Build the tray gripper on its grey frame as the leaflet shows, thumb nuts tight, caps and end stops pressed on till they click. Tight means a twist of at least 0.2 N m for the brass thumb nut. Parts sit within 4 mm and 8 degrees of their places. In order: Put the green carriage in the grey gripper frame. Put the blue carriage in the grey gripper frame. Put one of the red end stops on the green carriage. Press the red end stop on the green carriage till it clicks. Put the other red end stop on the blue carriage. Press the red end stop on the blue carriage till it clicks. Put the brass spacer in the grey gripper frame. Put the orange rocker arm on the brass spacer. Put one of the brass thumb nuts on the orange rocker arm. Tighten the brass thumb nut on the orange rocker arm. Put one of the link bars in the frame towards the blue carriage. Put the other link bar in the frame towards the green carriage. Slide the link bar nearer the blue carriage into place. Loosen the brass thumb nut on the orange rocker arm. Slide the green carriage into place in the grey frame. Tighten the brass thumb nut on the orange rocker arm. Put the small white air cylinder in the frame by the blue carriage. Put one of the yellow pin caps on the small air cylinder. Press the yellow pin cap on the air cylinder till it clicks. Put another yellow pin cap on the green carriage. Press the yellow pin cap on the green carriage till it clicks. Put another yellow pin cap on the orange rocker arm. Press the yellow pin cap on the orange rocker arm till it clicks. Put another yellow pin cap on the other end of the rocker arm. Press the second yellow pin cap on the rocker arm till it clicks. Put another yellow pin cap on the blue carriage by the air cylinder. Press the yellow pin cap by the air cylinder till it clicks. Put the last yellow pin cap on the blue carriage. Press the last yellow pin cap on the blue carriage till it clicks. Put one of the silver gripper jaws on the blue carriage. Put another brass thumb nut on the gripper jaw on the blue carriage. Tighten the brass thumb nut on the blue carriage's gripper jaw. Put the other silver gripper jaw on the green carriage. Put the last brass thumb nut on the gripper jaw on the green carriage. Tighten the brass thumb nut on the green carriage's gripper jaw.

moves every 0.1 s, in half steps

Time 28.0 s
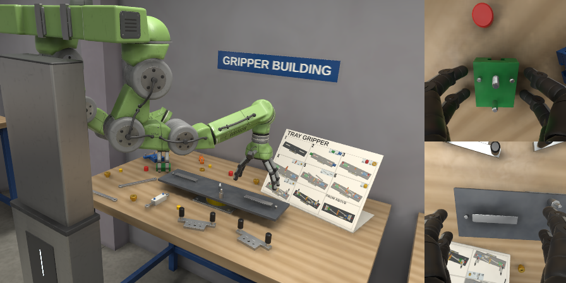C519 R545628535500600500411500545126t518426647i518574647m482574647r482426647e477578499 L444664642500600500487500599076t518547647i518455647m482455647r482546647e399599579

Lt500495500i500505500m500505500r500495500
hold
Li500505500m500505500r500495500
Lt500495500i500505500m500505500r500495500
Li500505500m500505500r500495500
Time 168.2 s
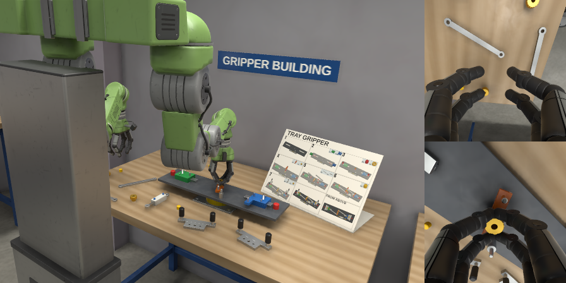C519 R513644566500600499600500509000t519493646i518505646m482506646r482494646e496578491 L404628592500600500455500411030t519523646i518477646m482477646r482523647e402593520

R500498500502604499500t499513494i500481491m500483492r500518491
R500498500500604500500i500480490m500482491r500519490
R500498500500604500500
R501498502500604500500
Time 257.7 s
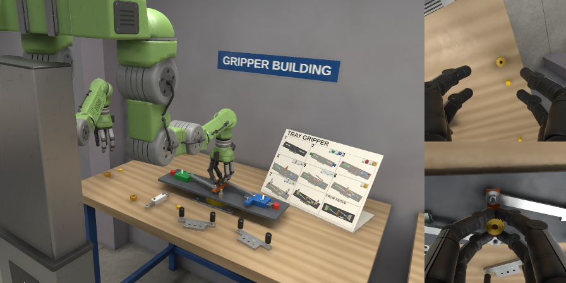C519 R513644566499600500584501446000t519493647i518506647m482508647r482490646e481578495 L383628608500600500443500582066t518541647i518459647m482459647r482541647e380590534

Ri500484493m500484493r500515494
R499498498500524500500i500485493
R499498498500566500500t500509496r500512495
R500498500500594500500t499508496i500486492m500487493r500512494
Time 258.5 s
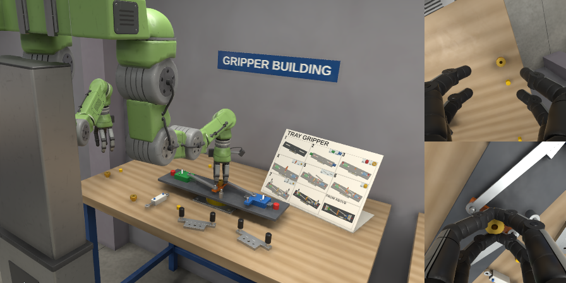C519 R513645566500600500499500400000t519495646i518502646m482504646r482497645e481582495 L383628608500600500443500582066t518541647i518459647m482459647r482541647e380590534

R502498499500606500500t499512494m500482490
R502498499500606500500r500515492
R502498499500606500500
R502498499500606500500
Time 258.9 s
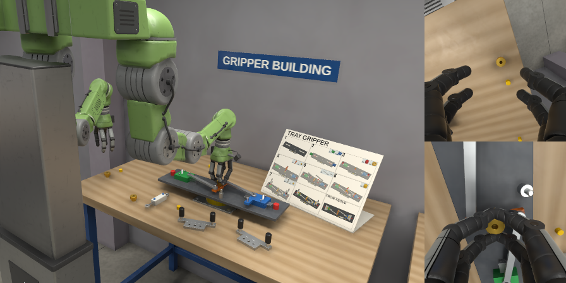C519 R513645566500600500429500430000t519496645i518502646m482504646r482497644e481585495 L383628608500600500443500582066t518541647i518459647m482459647r482541647e380590534

R502498499500606500500
R501498497500606500500
R503498497500606500500m500481490
R504498498500608500500
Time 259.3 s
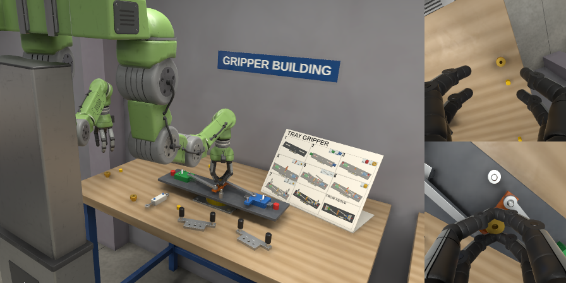C519 R513645566500600500400500501000t519496646i518502646m482504646r482497644e481588495 L383628608500600500443500582066t518541647i518459647m482459647r482541647e380590534

R503498497500608500500
R501498497500606500500
R501498497500606500500
R501498497500606500500t500511495i500484492m500483491r500512494
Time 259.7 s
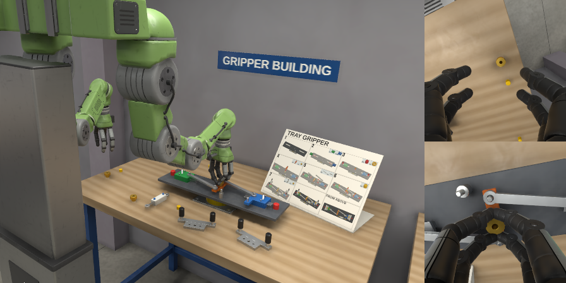C519 R513644566500600500431500572000t519494646i518502646m482506647r482498644e481590495 L383628608500600500443500582066t518541647i518459647m482459647r482541647e380590534

R501498497500606500500t500513494i500483490m500480489r500513493e502508504 Le500484496
R501498497498606501500t500515493i500482490m500478489r500514493
R501498497500606500500i500481489m500478488
R501498497500608500500t499512494i500485492m500481490r500511494
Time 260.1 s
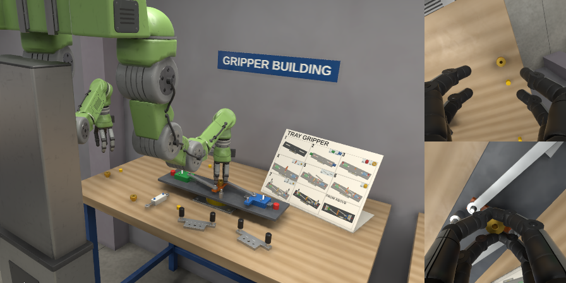C519 R513645566500600500502500600000t519493647i518500645m482507647r482500644e482592496 L383628608500600500443500582066t518541647i518459647m482459647r482541647e380588533

R501498497500608500500t499515492i500484490m500478488r500513493
R500500496500608500500
R500500496500606500500i500485491
R498498496500584500500i500485492m500475487r500511494
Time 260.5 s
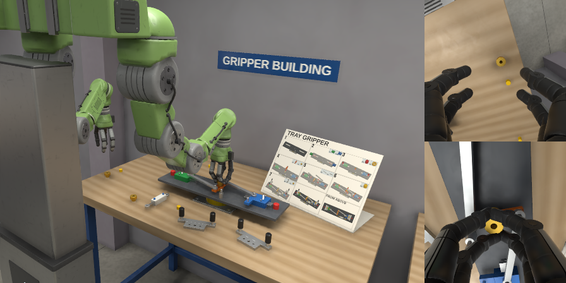C519 R513644566500600500573500569000t519491647i518498644m482510648r482502643e482594496 L383628608500600500443500582066t518541647i518459647m482459647r482541647e380588533

R498498496500542500500
hold
R498498496500504500500
hold
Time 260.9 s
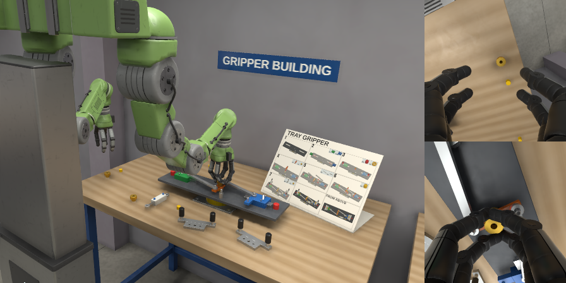C519 R513644566499600500584500555000t519489648i518497644m482511649r482503642e482594496 L383628608500600500443500582066t518541647i518459647m482459647r482541647e380588533

hold
Rt500517492i500489494m500476488r500507496
Rt500508495i500501498m500488493r500497500
Rt500498498i500514502m500501497r500485504
Rt499495498i500519503m500505498r500481505
Ri500522504m500504499r500477506
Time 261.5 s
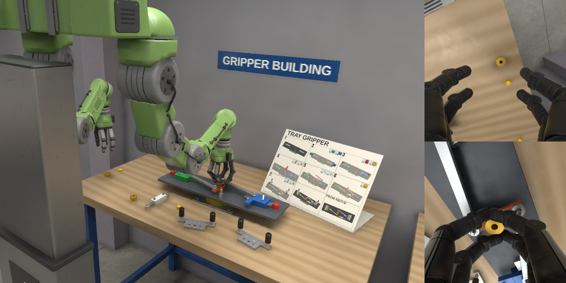C519 R513645566499600500584501555000t519486646i518499642m482516647r482504639e482594496 L383628608500600500443500582066t518541647i518459647m482459647r482541647e380588533

Ri500525505r500472507
Ri500528506r500467509
Ri500513502r500472507
Ri500499500r500496501
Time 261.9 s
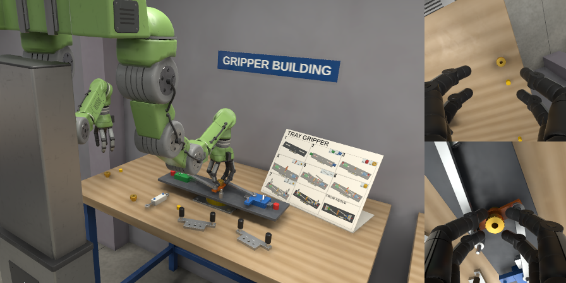C519 R513644566500600500584500554023t518483646i518522647m482517647r482476647e482594496 L383628607500600500443500582066t518541647i518459647m482459647r482541647e380588533

Ri500496500r500505500
Ri500495500r500507499
Rr500506499
hold
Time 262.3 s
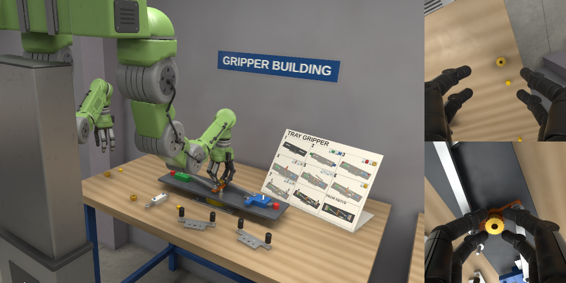C519 R513645566500600500584501554018t518483646i518517647m482517647r482482647e482594496 L383628608500600500443500582066t518541647i518459647m482459647r482541647e380588533

R497486497500498500500
R495466498500494500500
R488460497500478500500
R481468495500456500500
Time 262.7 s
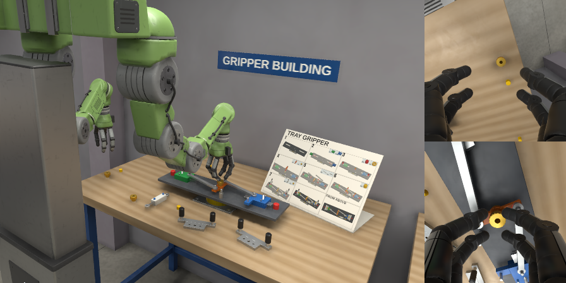C519 R511638566500600500577500564018t518483646i518517647m482517647r482483646e482593497 L383628608500600500443500582066t518541647i518459647m482459647r482541647e380588533

R474480494500438500500
R471486493500432500500
R471490493500432500500
R469494494500432500500
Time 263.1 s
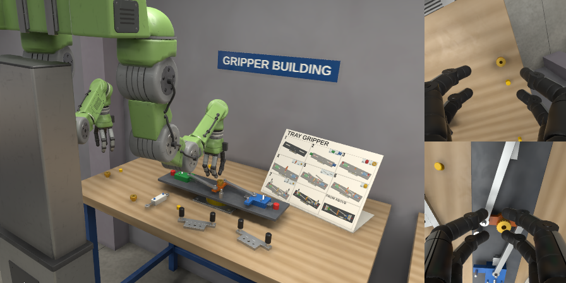C519 R505636565500600500537500593018t518483646i518517647m482517647r482483646e479592495 L383628608500600500443500582066t518541647i518459647m482459647r482541647e380588533

R469498494500432500500
R469498494500430500500
R467498494500432500500
R467498494498432501500
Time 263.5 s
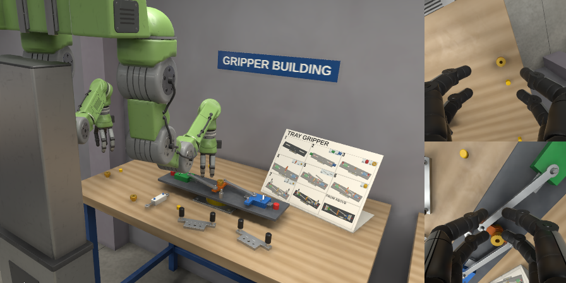C519 R498635564501600500487500599018t518483646i518517647m482517647r482483646e475592493 L383628608500600500443500582066t518541647i518459647m482459647r482541647e380588533

R469500494498432501500
R469498494501432502500
R469500494501430502500
R469500494500432500500
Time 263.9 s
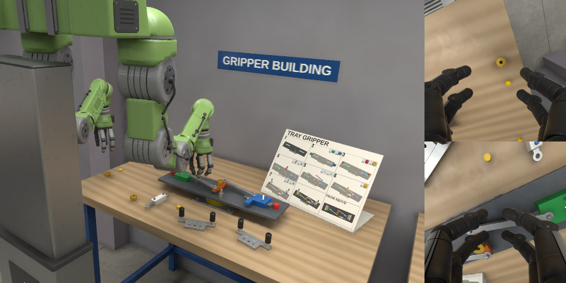C519 R491635563500600500439500579018t518483646i518517647m482517647r482483646e473591491 L383628608500600500443500582066t518541647i518459647m482459647r482541647e380588533

R469498494500432500500
R468498492500432500500
R469498494500432500500
R467500494500432500500e488486492 Le501502502
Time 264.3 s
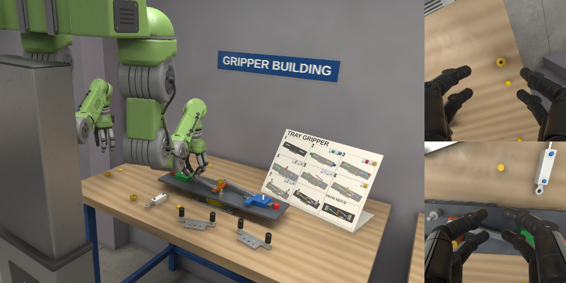C519 R484635562501600500408500539018t518483646i518517647m482517647r482483646e470590488 L383628608500600500443500582066t518541647i518459647m482459647r482541647e380588533

R468500492500432500500
R469498494500432500500
R469500494501432502500
R469498494501432502500
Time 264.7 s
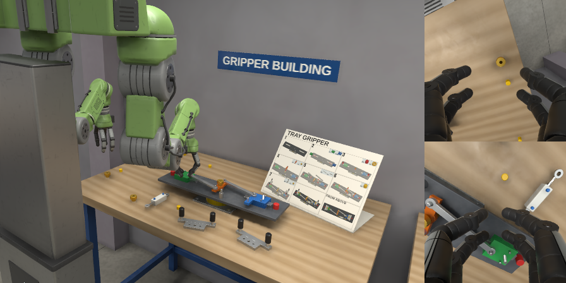C519 R477636561500600500401500489018t518483646i518517647m482517647r482483646e467588486 L383628608500600500443500582066t518541647i518459647m482459647r482541647e380588534

R468500492500432500500
R469498494500432500500
R469498494500432500500
R469500494500430500500
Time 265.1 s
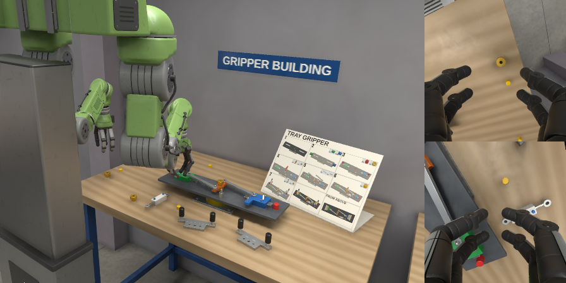C519 R470635561500600500419500441018t518483646i518517647m482517647r482483646e465586485 L383628608500600500443500582066t518541647i518459647m482459647r482541647e380588534

R469500494500432500500
R469500494501432502500
R468502492501432502500
R469502494500432500500
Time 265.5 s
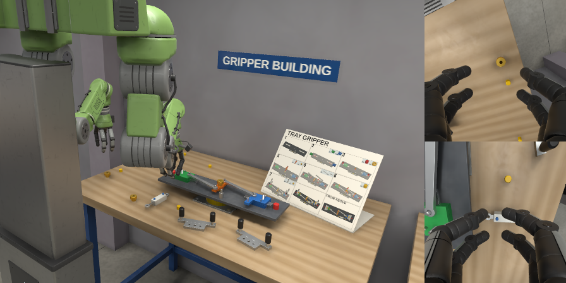C519 R463636560500600500459500409018t518483646i518517647m482517647r482483646e463585483 L383628608500600500443500582066t518541647i518459647m482459647r482541647e380588534

R471506493500432500500
R471508493500432500500
R471512493501432502500
R474514494501432502500
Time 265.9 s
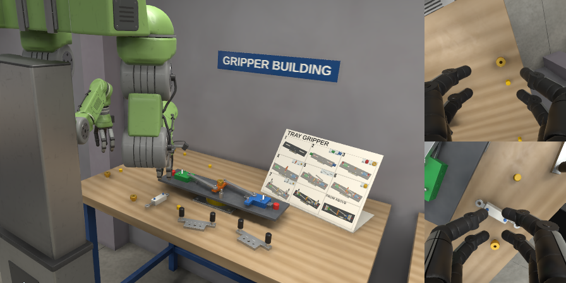C519 R457638559500600500509500400018t518483646i518517647m482517647r482483646e461584482 L383628608500600500443500582066t518541647i518459647m482459647r482541647e380588534

R476518495502432499500
R478520494502432499500
R484524494500432500500
R487526495501432502500
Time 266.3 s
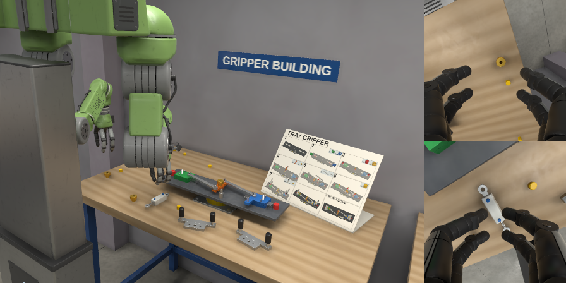C519 R453643558500600500557499418018t518483646i518517647m482517647r482483646e460584482 L383628608500600500443500582066t518541647i518459647m482459647r482541647e380588534

R492530497501434502500
R494532496501438502500
R497536497500452500500
R498540496
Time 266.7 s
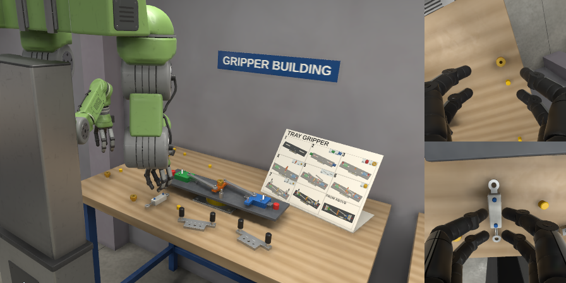C519 R451651558500600499585499447018t518483646i518517647m482517647r482483646e460586482 L383628608500600500443500582066t518541647i518459647m482459647r482541647e380588534

R501532497
R501514497503500501500
hold
hold
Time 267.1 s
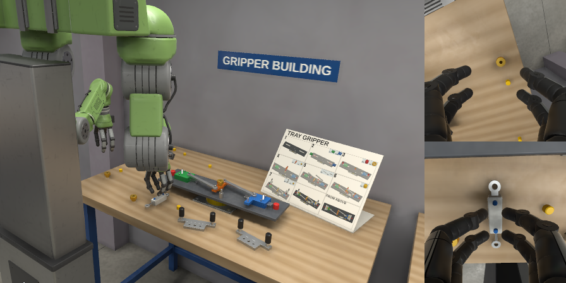C519 R451654558500600500585500447018t518483646i518517647m482517647r482483646e460587481 L383628608500600500443500582066t518541647i518459647m482459647r482541647e380588534

hold
R501508497t500494500i500506500m500506500r500494500
R502518499t500489500i500511500m500512500r500489500
R502520499
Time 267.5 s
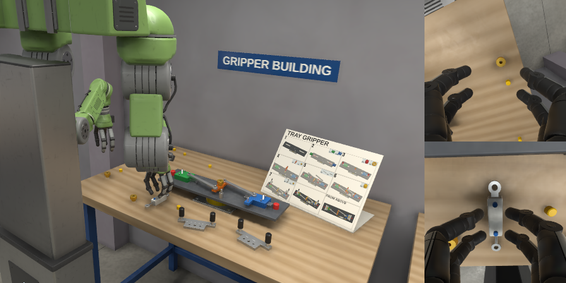C519 R451657558500600500585500447032t518476646i518524647m482524647r482476646e460588481 L383628608500600500443500582066t518541647i518459647m482459647r482541647e380588534

R503520497m500507500
R503520497
R501520497
R499518498
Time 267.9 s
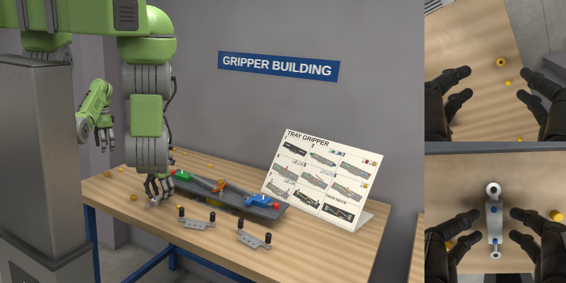C519 R452661558500600500585500447040t518472646i518528647m482528647r482472646e460589482 L383628608500600500443500582066t518541647i518459647m482459647r482541647e380588534

R499516498
R501510497
R501502497
hold
hold
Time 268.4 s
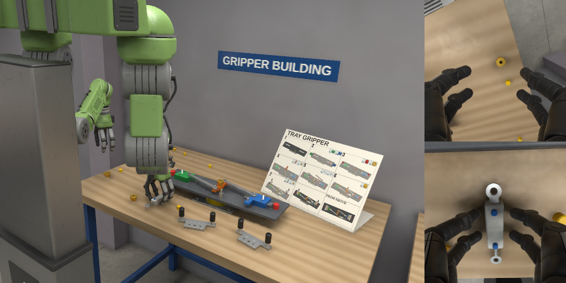C519 R452663558500600500585500447040t518472646i518528647m482528647r482472646e460590482 L383628608500600500443500582066t518541647i518459647m482459647r482541647e380588534

Rt500502500i500497500m500497500r500502500
Rt500504500i500495500m500494500r500505500
Rt500504500i500495500
Rt500504500i500495500m500494500r500505500
Rt500504500i500495500m500494500r500505500
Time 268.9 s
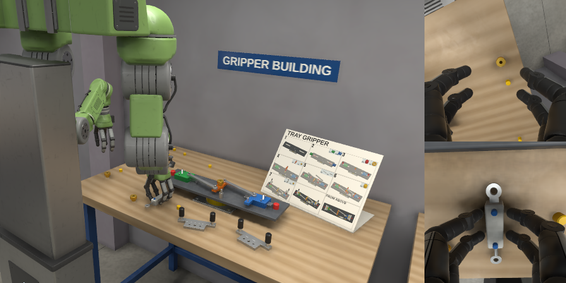C519 R452663558500600500585500447030t518477646i518523647m482522647r482477646e460590482 L383628608500600500443500582066t518541647i518459647m482459647r482541647e380588534

Rt500504500i500495500m500494500r500505500
Rt500504500i500495500m500494500r500505500
Rt500504500i500495500m500494499r500505500
Rt500499500i500498500m500499499r500499500
Rt500505498i500491497m500490496r500509497
Rt500511496i500483493m500481492r500517493
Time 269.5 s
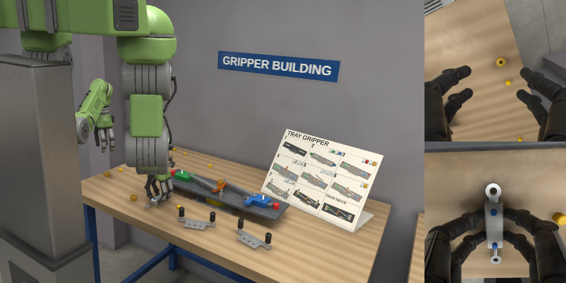C519 R452663558500600500585500447020t518481646i518517647m482517647r482481647e460590482 L383628608500600500443500582066t518541647i518459647m482459647r482541647e380588534

Rt500517493i500477489m500476489r500524489
R501496497i500479490m500477490
R501484497r500523490
R501468497500502500500t500515494
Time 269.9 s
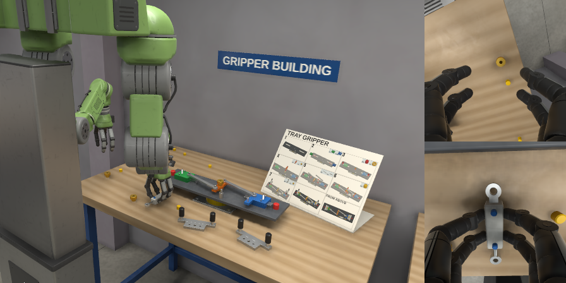C519 R452661558500600500585500447018t518482646i518516646m482516646r482482646e460590482 L383628608500600500443500582066t518541647i518459647m482459647r482541647e380588534

R501452497500512500500
R501442497500526500500
R506444498500546500500
R509452496498560501500
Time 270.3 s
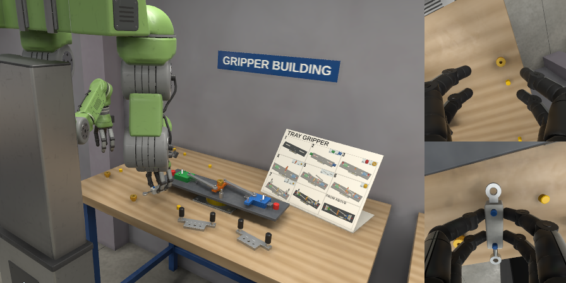C519 R452650558500600501568501427018t518482646i518516646m482516646r482482646e460587481 L383628608500600500443500582066t518541647i518459647m482459647r482541647e380588534

R513458495498566501500
R517460493499568498500
R521464493499566498500
R527466491498566501500
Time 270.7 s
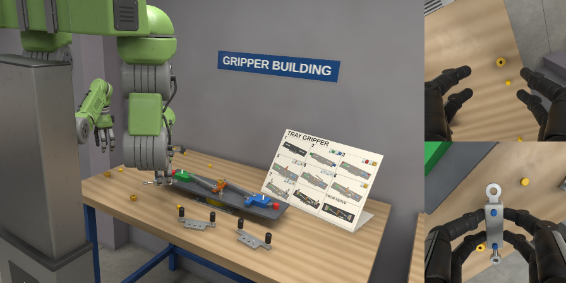C519 R456642557500600500525500403018t518482646i518516646m482516646r482482646e461586480 L383628608500600500443500582066t518541647i518459647m482459647r482541647e380588534

R530470489498566501500
R533474490500566500500
R537480489500566500500
R538482488499568498500
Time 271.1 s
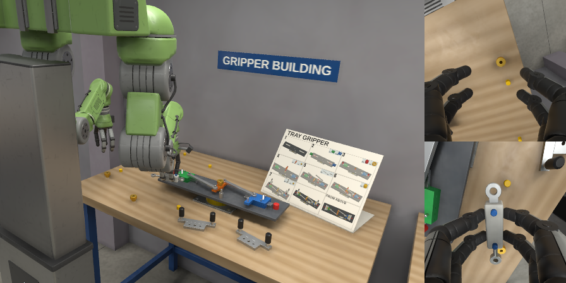C519 R464637555500600501475500403018t518482646i518516646m482516646r482482646e463586479 L383628608500600500443500582066t518541647i518459647m482459647r482541647e380588534

R538486488497568499500
R540488487498566501500
R540490487500566500500
R540494487499566498500
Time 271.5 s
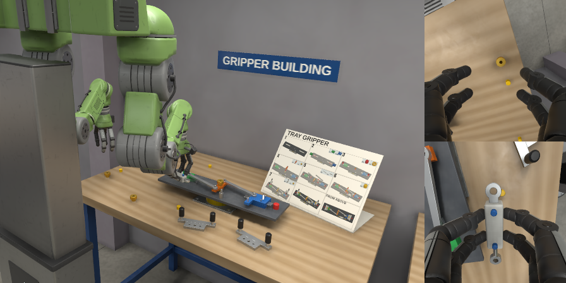C519 R472635553500600500431500428018t518482646i518516646m482516646r482482646e465588478 L383628608500600500443500582066t518541647i518459647m482459647r482541647e380588534

R540496487500566500500
R542496487500566500500
R542498487500566500500
R540498487499566498500
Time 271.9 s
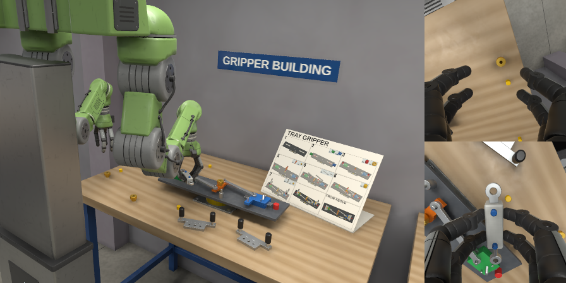C519 R481635551500600500405500470018t518482646i518516646m482516646r482482646e467590477 L383628608500600500443500582066t518541647i518459647m482459647r482541647e380588534

R540498487499566498500
R540498487500566500500
R542500487500566500500
R542498487500566500500
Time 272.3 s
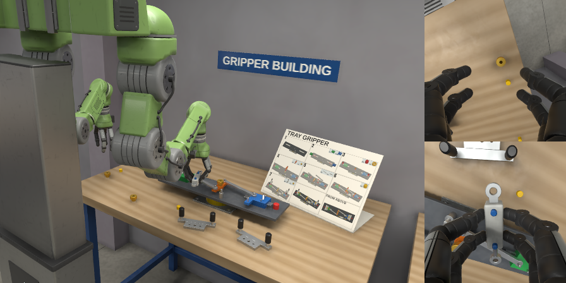C519 R490635548500600500402500520018t518482646i518516646m482516646r482482646e469592476 L383628608500600500443500582066t518541647i518459647m482459647r482541647e380588534

R540498487500566500500
R540498487499566498500
R540498487499566498500
R540500487500568500500
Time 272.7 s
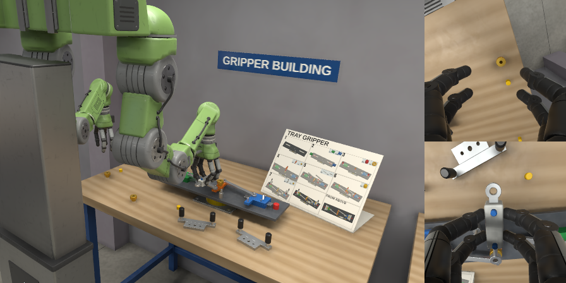C519 R499635546500600500424500564018t518482646i518516646m482516646r482482646e471593477 L383628608500600500443500582066t518541647i518459647m482459647r482541647e380588534

R540500487500568500500
R540500487500566500500
R542500487500566500500
R540500487500566500500
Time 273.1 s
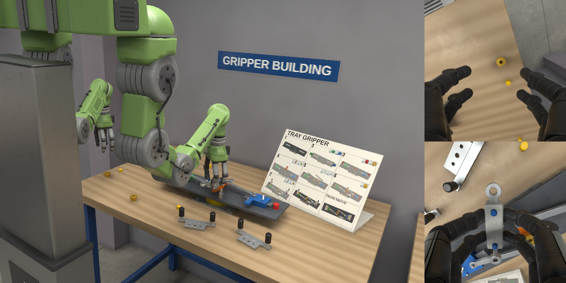C519 R508635544500600500465500593018t518482646i518516646m482516646r482482646e474595478 L383628608500600500443500582066t518541647i518459647m482459647r482541647e380588534

R540502487500566500500
R540502487500566500500
R540502487499568498500
R540506487499566498500
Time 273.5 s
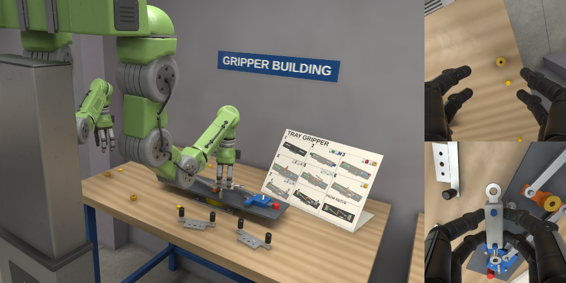C519 R517636541500600500514500599018t518482646i518516646m482516646r482482646e478597479 L383628608500600500443500582066t518541647i518459647m482459647r482541647e380588534

R537510489500562500500
R532514489500558500500
R518516492502546499500
R507516497501528497500
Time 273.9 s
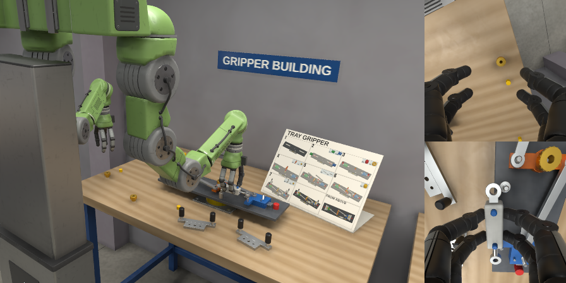C519 R523640540500600500550500586018t518482646i518516646m482516646r482482646e481600479 L383628608500600500443500582066t518541647i518459647m482459647r482541647e380588534

R501508497499514498500
R499502498500504500500
hold
hold
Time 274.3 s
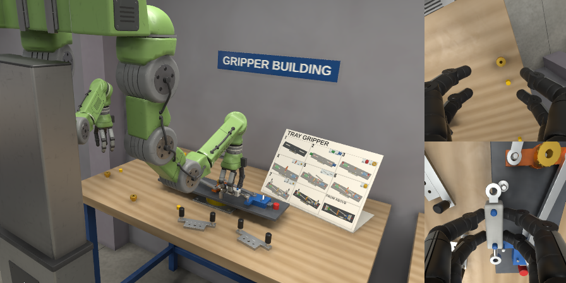C519 R523641540500600500553500585018t518482646i518516646m482516646r482482646e480600479 L383628608500600500443500582066t518541647i518459647m482459647r482541647e380588534

R502500506503500501500
R505504513504500505500
R508504514
R507504512502500504500
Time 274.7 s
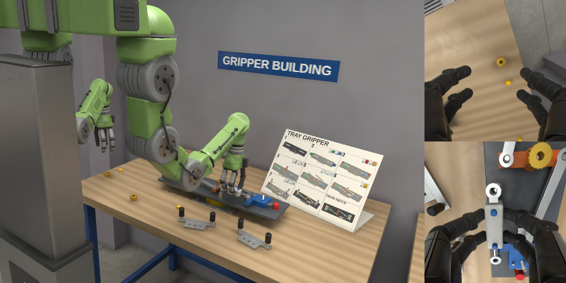C519 R524642543498600502553500585018t518482646i518516646m482516646r482482646e482600481 L383628608500600500443500582066t518541647i518459647m482459647r482541647e380588534

R502504506
R500504500
R499502498
R499502498m500478491
